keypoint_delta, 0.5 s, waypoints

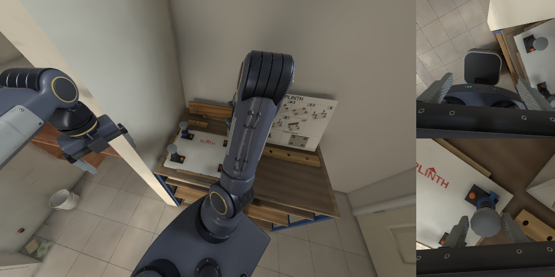R 145 588 491, 0 100 0, 91 0 42, 57. L -285 361 214, 0 100 0, 69 0 73, 110. Base. Head -46 52. Camera 727, 0 79 61, 100 0 0

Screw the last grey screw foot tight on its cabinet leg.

R501501500572500456425499546 L500500500500500499500500499 B500500500 E500500
